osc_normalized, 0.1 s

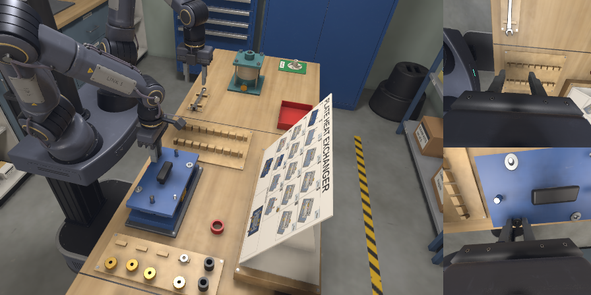R 337 -139 100, 0 -2 -100, 0 -100 2, 21. L 371 156 202, 0 0 -100, 100 0 0, 50. Base. Camera 668 -753 756, -15 72 -67, 97 24 4

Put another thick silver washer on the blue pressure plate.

[0.000, 0.000, 0.000, 0.000, 0.000, 0.000, 1.00, 0.000, 0.000, 0.000, 0.000, 0.000, 0.000, 0.09, 0.000, 0.000, 0.000]
